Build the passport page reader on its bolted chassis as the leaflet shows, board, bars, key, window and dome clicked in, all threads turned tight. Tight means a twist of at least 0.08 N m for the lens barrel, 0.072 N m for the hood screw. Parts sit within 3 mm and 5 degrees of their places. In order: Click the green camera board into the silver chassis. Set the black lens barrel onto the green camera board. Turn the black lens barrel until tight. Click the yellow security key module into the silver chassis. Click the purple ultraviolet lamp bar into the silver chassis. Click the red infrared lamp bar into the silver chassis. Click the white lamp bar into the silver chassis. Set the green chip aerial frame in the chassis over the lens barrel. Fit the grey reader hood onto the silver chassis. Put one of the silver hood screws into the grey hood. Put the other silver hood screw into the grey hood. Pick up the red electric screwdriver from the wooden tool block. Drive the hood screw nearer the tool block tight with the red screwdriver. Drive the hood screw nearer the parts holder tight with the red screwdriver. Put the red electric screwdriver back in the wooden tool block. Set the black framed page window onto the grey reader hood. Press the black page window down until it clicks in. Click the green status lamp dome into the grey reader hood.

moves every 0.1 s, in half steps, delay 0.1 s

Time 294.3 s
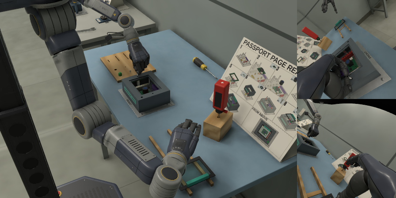C536 R517677432521574563524433570096t515488623i521606624m504606625r487607622l472604602e450651432 L476694564503600501456500590000t518464606i520446608m506455562r490457555l478458551e402613621

L497508501
L497506501
hold
L497500501
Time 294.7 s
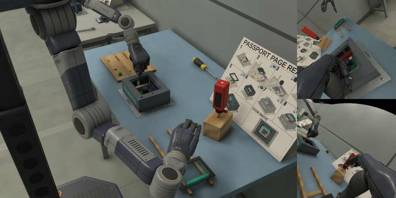C536 R517677432521574563524433571096t515488623i521606624m504606625r487607622l472604602e450651432 L476695564503600501456500590000t518464606i520446608m506455562r490457555l478458551e402614621

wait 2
L497504501
L497508501
L498508499
L498508499
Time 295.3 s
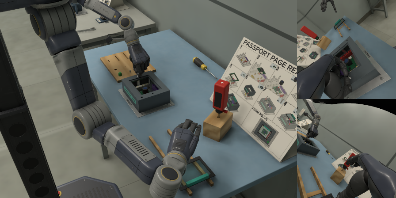C536 R517677432521574563524433571096t515488623i521606624m504606625r487607622l472604602e450651432 L476697564503600501456500590000t518464606i520446608m506455562r490457555l478458551e402615620

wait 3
Lt501497498i500503498
Lt500501500i500501500
Lt500502500i500498500
Lt500503500i500497500
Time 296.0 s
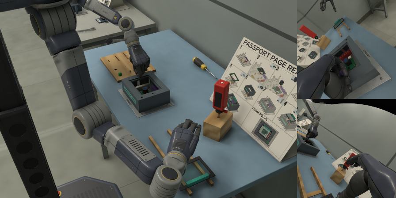C536 R517677432521574563524433571096t515488623i521606624m504606625r487607622l472604602e450651432 L476698564503600501456500590000t518465606i520446608m506455562r490457555l478458551e402615620

Lt500505500i499491500m500501502r500501501l500501501
Lt500503500m500501506r500501502l500500503
Lt500501500i499495500m500500507r500502506l500501504
Lm500500506r500501504l501502506
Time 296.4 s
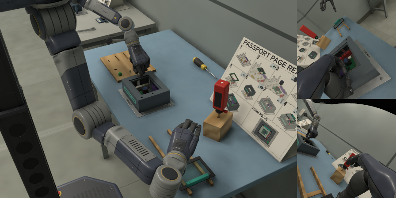C536 R517677432521574563524433571096t515488623i521606624m504606625r487607622l472604602e450651432 L476698564503600501456500590008t518469606i519437608m506456568r490458558l477459554e402615620

L497492501i499500500m500500505r500501507l501502504
L497478501m500501504l501500502
L497468501m500501503r500501503l501500502
L497464501m500500502r500500502
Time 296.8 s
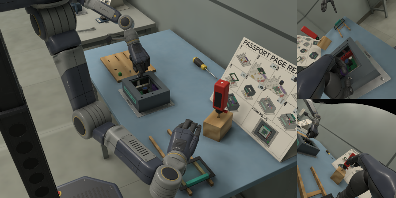C536 R517677432521574563524433570096t515488623i521606624m504606625r487607622l472604602e450651432 L476694564503600501456500590007t518469606i518437608m506457573r490460565l478460558e402613621

L497472501
hold
hold
hold
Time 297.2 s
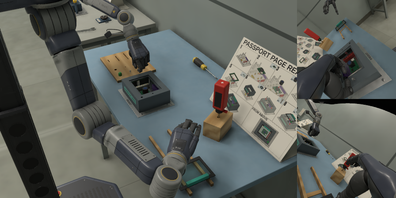C536 R517677432521574563524433571096t515488623i521606624m504606625r487607622l472604602e450651432 L476690564503600501456500590007t518469606i518437608m507456574r490459566l479460559e402610622

L498498499
L498498503500498500500t500501500i500499499
L490504522500490500500
L481510545500480500500i500499500
L474512566500470500500
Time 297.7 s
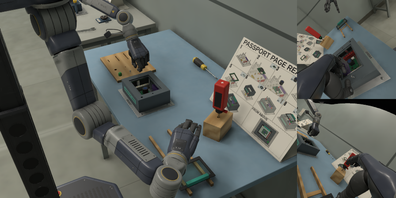C536 R517677432521574563524433570096t515488623i521606624m504606625r487607622l472604602e450651432 L474691569503600502449500586008t518470606i518436607m506456574r490459566l479460559e398610623

L468516579500464500500
L467518585500462500500e427506506
L468518583498462499500e430508501
L468524579497464501500e441508498
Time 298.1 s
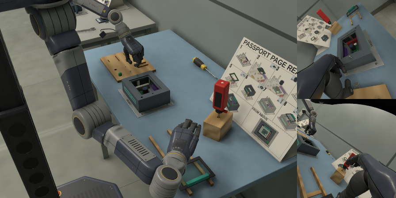C536 R517677432521574563524433570096t515488623i521606624m504606625r487607622l472604602e450651432 L468695586503600502427501569009t518470606i518436608m506456574r490459566l479460559e382611625

L472532572499468502500e453512494
L483536546500478500500e475520490
L492536518e493524489
L496524502502498501500e501516494
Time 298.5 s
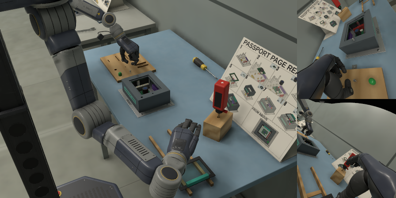C536 R517677432521574563524433571096t515488623i521606624m504606625r487607622l472604602e450651432 L464703597502600501417501556009t518470606i518436608m506456574r490459566l479460559e375615623

Le503504499
hold
hold
L498512499493500496500
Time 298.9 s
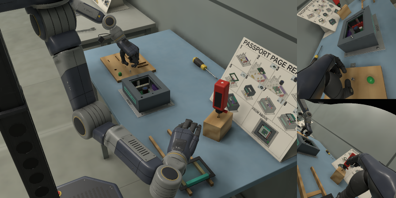C536 R517677432521574563524433571096t515488623i521606624m504606625r487607622l472604602e450651432 L464704597501600502417500555009t518470606i518436608m506456574r490459566l479460559e376615623

L499526502489500496500
L497534501490500497500
L498532499495500497500
L498520499
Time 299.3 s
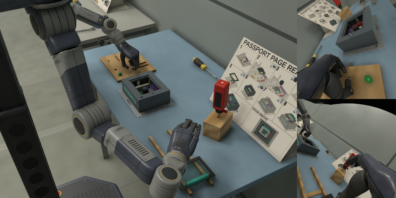C536 R517677432521574563524433571096t515488623i521606624m504606625r487607622l472604602e450651432 L464710597504600495417506555009t518470606i518436608m506456574r490459566l479460559e374624618

hold
hold
hold
Lt500495500i501505500
hold
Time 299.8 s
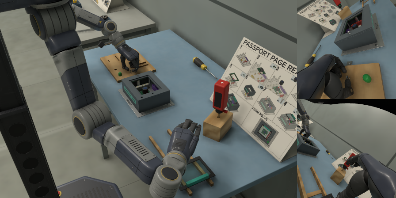C536 R517677432521574563524433571096t515488623i521606624m504606625r487607622l472604602e450651432 L464711597504600495417506555007t518469606i518437608m506456574r490459566l479460559e374625618

Li500505500
Li500505500
Li500505500
Lt500499500i501505500
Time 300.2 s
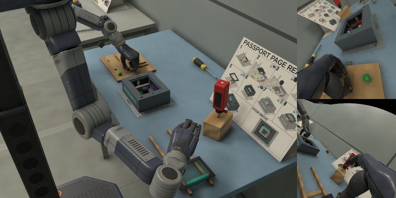C536 R517677432521574563524433571096t515488623i521606624m504606625r487607622l472604602e450651432 L464711597504600495417506555000t518465606i519444608m507456574r490459566l479460559e374625618

Lt500498500i501505499
Lt500501500i500501499
Lt500498498i500503498m500500499r500500498l500500499
Lt500497498m500500497r500500497l500500498
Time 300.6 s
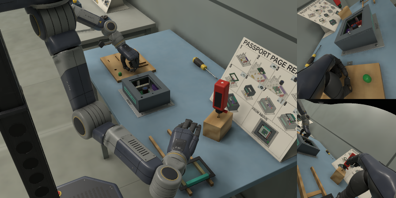C536 R517677432521574563524433571096t515488623i521606624m504606625r487607622l472604602e450651432 L464711597504600495417506555000t518465606i519446608m507456574r490459566l479460559e374624618

Lt501495498i501504498r500500497l500500497
Lm500500497r500500497
Lt501494498i501505498m500500497r500500497l501499498
Lt501494497i501506497m500500497r500500497l501499498
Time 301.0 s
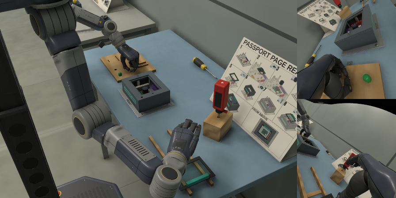C536 R517677432521574563524433571096t515488623i521606624m504606625r487607622l472604602e450651432 L464711597504600495417506555000t518465606i519446608m507456570r490460562l478460556e374624618

Lt501493497m500500497r500500497l501499498
L498494499
L498484499m500500497r500499497l500500498
L499458497
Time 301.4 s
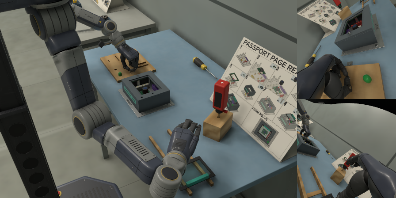C536 R517677432521574563524433571096t515488623i521606624m504606625r487607622l472604602e450651432 L464710597504600495417506555000t518464606i519446608m507456567r490459559l479459554e374623618

L502428492500502500500m500500497r500499498l500500498
L509418473500506500500
L521426443500512500500
L534448418503518499500m500499499r500499499l500499499e555468516
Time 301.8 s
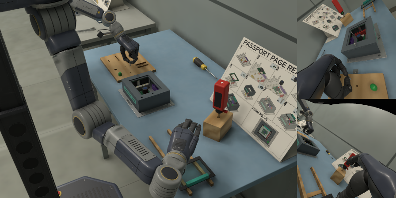C536 R516677432522574563524433571096t515488623i521606624m504606625r487607622l472604602e450651432 L466694590504600495419506559000t518464606i519446608m507456564r490458557l478459552e376612624

L540472403503522499500e576488505
L541486397501524498500e587494497
L542490395501522498500
L541490397501522498500
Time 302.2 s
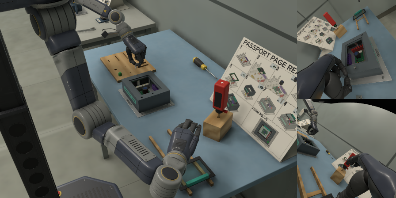C536 R517677432521574563524433571096t515488623i521606624m504606625r487607622l472604602e450651432 L476690569504600496431505572000t518464606i519446608m507455563r490458556l478458551e395609624

L540490399502522497500
L540490399500522496500
L541490397499522497500
L541494397501524498500
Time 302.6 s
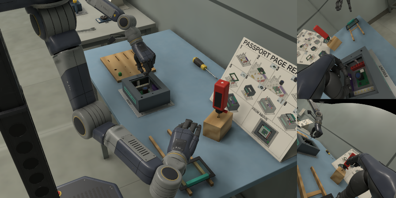C536 R517677432521574563524433571096t515488623i521606624m504606625r487607622l472604602e450651432 L486688546505600496444506583000t518464606i519446608m507455563r490458556l478458551e416609617

L540498399502524497500
L531512419501518498500
L517534454499510497500
L503538483
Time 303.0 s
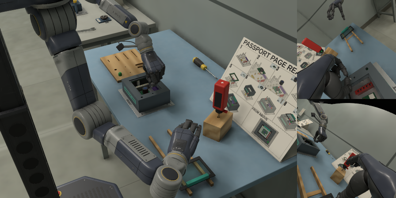C536 R517678432521574563524433570096t515488623i521606624m504606625r487607622l472604602e450651432 L493691529505600497456505590000t518464606i519446608m507455563r490458556l478458551e429613606

L498518499
hold
L497498501
hold
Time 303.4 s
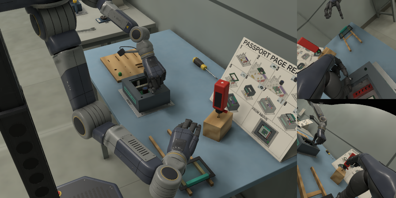C536 R517677432521574563524433571096t515488623i521606624m504606625r487607622l472604602e450651432 L493694529506600496456506589000t518464606i519446608m507455563r490458556l478458551e429615605

L497500498
L496500500
L494500499
hold
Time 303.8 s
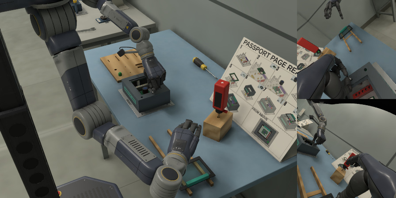C536 R517677432521574563524433570096t515488623i521606624m504606625r487607622l472604602e450651432 L493694528506600496456506590000t518464606i519446608m507455563r490458556l478458551e429615605

hold
hold
L498498503
hold
hold
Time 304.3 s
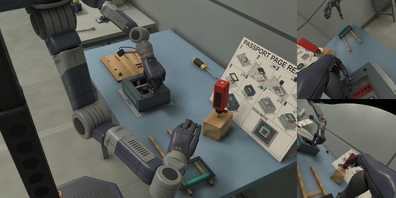C536 R517677432521574563524433570096t515488623i521606624m504606625r487607622l472604602e450651432 L493694529506600496456506589000t518464606i519446608m507455563r490458556l478458551e429615605

hold
L496500502
L496504502
L496506500
L496504500
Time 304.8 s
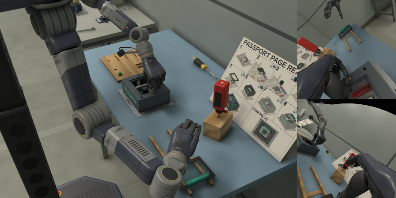C536 R517677432521574563524433570096t515488623i521606624m504606625r487607622l472604602e450651432 L493695529506600496456506589000t518464606i519446608m507455563r490458556l478458551e429615605

L497502501
hold
hold
hold
L497502501
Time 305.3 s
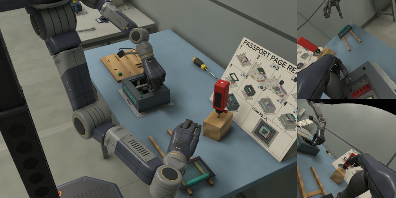C536 R517677432521574563524433570096t515488623i521606624m504606625r487607622l472604602e450651432 L493695529506600496456506589000t518464606i519446608m507455563r490458556l478458551e429616604

L497506501
L497508501
L497508501
hold
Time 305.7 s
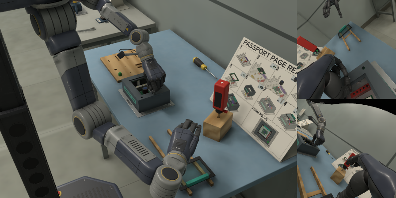C536 R517677432521574563524433570096t515488623i521606624m504606625r487607622l472604602e450651432 L493697529506600496456506590000t518464606i519446608m507455563r490458556l478458551e429617604

hold
L497500501i501507496r499499499
Lt501496498i501505497
Lt500497499i500503498r500499500
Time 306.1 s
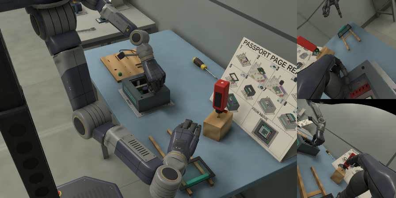C536 R517677432521574563524433570096t515488623i521606624m504606625r487607622l472604602e450651432 L493697529506600496456506589000t518464606i519446609m507455563r490457556l478458551e429617604

Lt500499500i500501500r501500500
Lt500501500i500499500
Lt500502500i500498500r500501500
Lt500504500i500496500
Lt500506500i499492500m500501503r500501502l500501501
Lt500503500i499494499m500501506r500502506l501503503
Lm500500506r500500505l500501504
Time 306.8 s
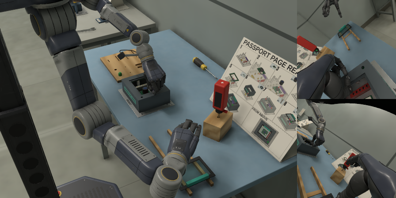C536 R517677432521574563524433570096t515488623i521606624m504606625r487607622l472604602e450651432 L493698529506600496456506589007t518469606i518439609m507456565r490458557l478459552e429617604

L497496501t500499500m500500506r500501503l500501503
L497484501m500500505r500500502l500499504
L497470501m500500502
L497464501m499500502r500500502
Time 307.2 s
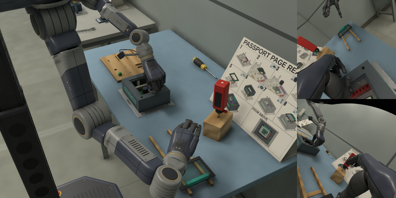C536 R517677432521574563524433570096t515488623i521606624m504606625r487607622l472604602e450651432 L493695529506600496456506589007t518469606i518437608m507456572r491459562l478460557e429615605

L497466501r499500502l500500501e500486507
L497480501
L497492501m500500501r500500502l500501501
hold
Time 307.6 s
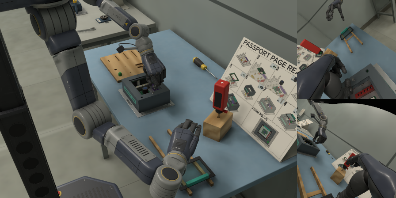C536 R517677432521574563524433570096t515488623i521606624m504606625r487607622l472604602e450651432 L493690529506600496456506589007t518469606i518437608m506456574r490459564l478460558e429613606

hold
R501470505497500501500t500504501i500496501m500496500r500496500l500497502 L483496529495494497500l501500501
R507442516495502501500t500512501i500488501m500488500r500488500l500491505e489506503 L466490559489486496500
R522434543486506504500t500511501i500486501m500488500r500488500e486512513 L454486584483480493500l501501501
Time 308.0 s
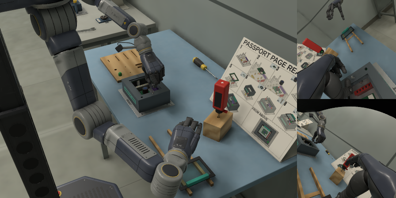C536 R518672433521576562525435572092t515493624i521599626m504601625r488601622l472601604e449651432 L490689535508599493451510587007t518469606i518437608m506457574r490459566l479460559e421614611

R537442568479510509500t500512500i500489500m500488500r500488500l501491504 L447486596483476490500
R547450583475512511500t500506501i500499500m500499500r500494500 L445488600482474487500
R553458584472514512500t501519500i500492500m500495500r500496500l500496502 L446488598482476487500
R556462583472514512500t500504500i500499500m500499500 L447486596482476487500
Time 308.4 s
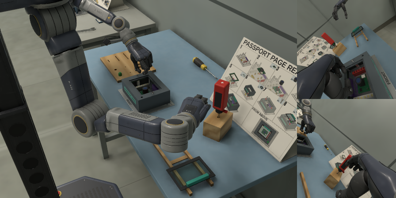C536 R528661449519588544536452580068t515508625i521589626m504592625r488590622l473591608e449653437 L479686555519596482438526574007t518469606i518437608m506457574r490459566l479461560e390620620

R556462583474514513500t500514499i500492500m500494500l500499500 L447488596484476488500
R554460582473514514500t499492500i500502500m500498500 L447488596485476487500e364542451
R554462582473514514500t500492500m500499500 L446488598485476487500e378540439
R556462583473514514500 L446488598486476485500
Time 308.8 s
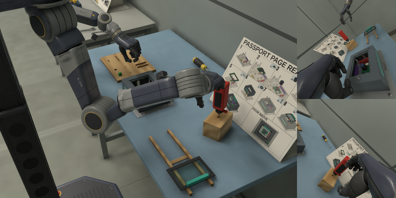C536 R540653466512596524548474584064t515509625i521587626m504588625r488589622l472590609e459650438 L468683576534591475430542558007t518469606i518437608m506457574r490459566l479461560e360629610

R558464584473514514500 L446490598486476485500
R558468584474514517500 L446490598487474483500
R554480578477514516500 L446488598487474483500
R536508553484508512500 L445488595489476482500e467520446
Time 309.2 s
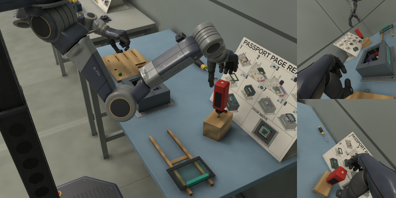C536 R552647484501600504558496581068t515505625i521588626m504588625r488589622l472590608e477639441 L457680597550583475427556539007t518469606i518437608m506457574r490459566l479461560e344634596

R516532523493504505500 L447490592491478483500e476514461
R502528504497502501500 L455490573492480486500e482492492
L466492554494486490500e485476514
L481496528497492494500e492482514
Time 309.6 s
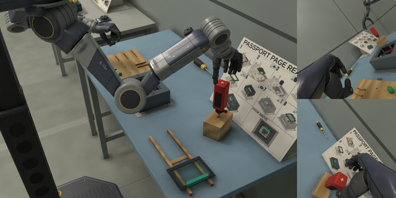C536 R554652487499600500560501580068t515505625i521588626m504588625r488589622l472590608e479638443 L448678614563575478429566524007t518469606i518437608m506457574r490459566l479461560e340633592

hold
hold
hold
hold
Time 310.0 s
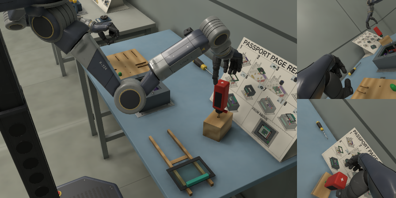C536 R554652487499600500560501580068t515505625i521588626m504588625r488589622l472590608e479639443 L448678615564574479430567523007t518469606i518437608m506457574r490459566l479461560e339633593

L498498499
R498498496
hold
R499498497
R499498497
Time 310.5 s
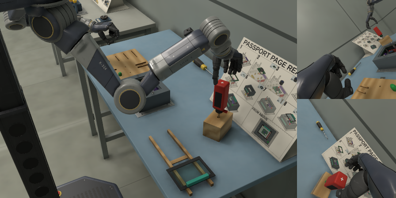C536 R554652487499600500560501580068t515505625i521588626m504588625r488589622l472590608e479639442 L448678615564574479429567523007t518469606i518437608m506457574r490459566l479461560e339633593

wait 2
R497520498
R497544498e483514497
R498556496
R499556497
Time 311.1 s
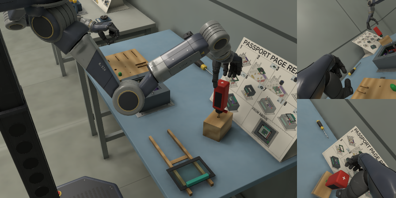C536 R554658487499600500560501580068t515505625i521588626m504588625r488589622l472590608e476641442 L447678615564574479429567523007t518469606i518437608m506457574r490459566l479461560e339633593

R498554499
R498548499
R497542498
R498534499
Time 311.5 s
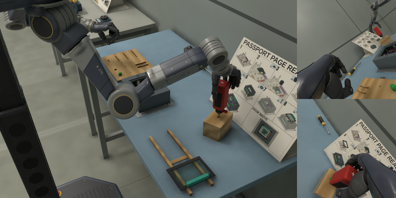C536 R554669486499600500560501580068t515505625i521588626m504588625r488589622l472590608e472644443 L448678615564574479429567523007t518469606i518437608m506457574r490459566l479461560e339633593

R498520499
hold
hold
hold
